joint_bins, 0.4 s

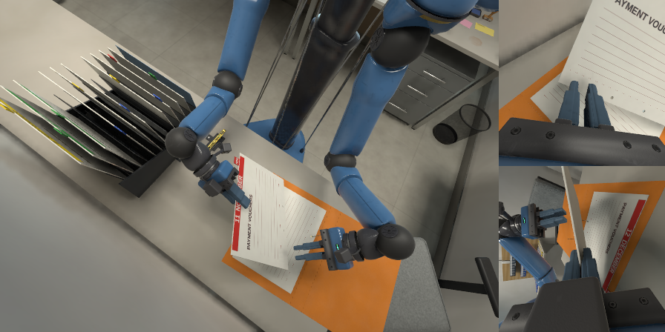R joints -24 36 81 58 -89 4, 552 203 169, -11 88 -46, 52 -35 -78, 6. L joints 42 21 109 51 -110 125, 530 404 134, 58 -46 -67, -64 -77 -2, 13. Torso joints 607. Base. Camera 681 260 760, -34 -19 -92, -69 71 11

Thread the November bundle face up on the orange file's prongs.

121 99 144 140 174 165 1 137 111 151 92 129 127 36 128 128 128 128
